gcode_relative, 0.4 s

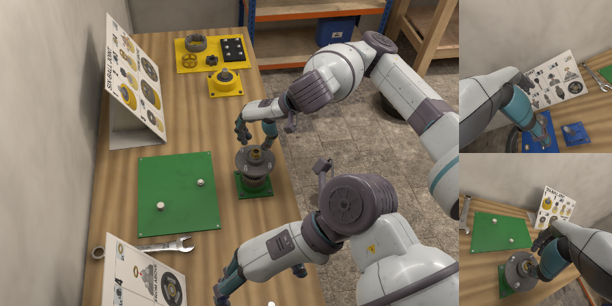R 544 -522 1000, 2 -2 -100, 67 -74 3, 36, tips 21 30 153, 34 86 155, 9 86 155. L 706 -56 1178, 0 0 -100, -100 0 0, 119, tips 21 14 152, 30 -130 154, 6 -130 154. Base. Camera 857 223 1876, -20 -62 -76, -96 30 1

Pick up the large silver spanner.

T1 G91 G1 X0.0 Y0.0 Z0.0 A0.0 B0.0 C0.0 S54.0
T1 M100 (thumb) 0.2 -25.4 2.2
T1 M100 (index) -6.1 28.2 2.2
T1 M100 (middle) -0.9 -28.1 -28.2
